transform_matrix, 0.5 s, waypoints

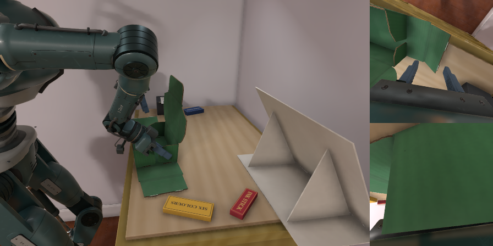R 448 -73 828, 74 -3 -68, 4 100 0, 2. L 416 256 882, 22 -22 -95, -3 97 -23, 62. Base. Camera 321 -760 1237, 24 89 -39, 96 -27 0
right matrix: -0.675 0.043 0.737 0.448 0.027 0.999 -0.034 -0.073 -0.738 -0.003 -0.675 0.828; gripper: 0.002
left matrix: -0.974 -0.029 0.225 0.416 -0.080 0.973 -0.218 0.256 -0.212 -0.230 -0.950 0.882; gripper: 0.062
base: 0.000 0.000 0.000

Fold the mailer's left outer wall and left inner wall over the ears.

right matrix: -0.657 0.044 0.753 0.448 0.035 0.999 -0.028 -0.072 -0.753 0.008 -0.658 0.818; gripper: 0.000
left matrix: -1.000 -0.024 0.016 0.410 -0.026 0.991 -0.134 0.315 -0.013 -0.135 -0.991 0.833
